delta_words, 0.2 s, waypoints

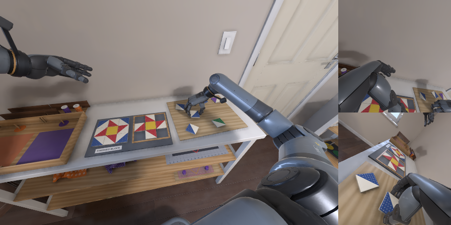R 141 484 519, -3 100 3, -100 -3 -2, 48, tips 17 4 124, 25 68 126, 6 70 124, -13 41 58. L -290 192 399, 77 58 25, 42 -17 -89, 96, tips 17 13 122, 29 -106 124, 6 -107 125, -18 -107 121. Camera 530, 0 68 73, 100 0 0

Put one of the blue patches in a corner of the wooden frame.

R left 23 up 29 away 1 tipaway 3 cw 7 tipleft 1 close 16t501508500i499493499m500499500r500500500 L near 1
